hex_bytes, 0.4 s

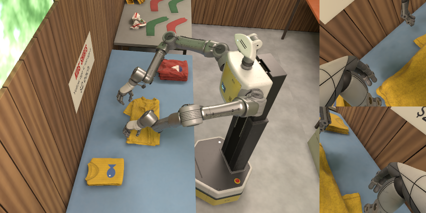R -172 1489 1378, 0 100 -1, -89 0 -46, 35, tips 14 25 134, 25 76 135, 7 76 135, -12 77 131. L -107 1491 1102, 1 100 0, 98 -1 -20, 36, tips 14 -24 134, 25 -77 135, 7 -77 135, -12 -77 132. Base. Camera 1590, 3 74 67, 100 -4 0

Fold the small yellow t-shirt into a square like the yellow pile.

7D28BA7FA8097FD825A838008008008008008008008008008008008007E373F7F9800800800A258008008008008008008007F18007FF7F3801800800800
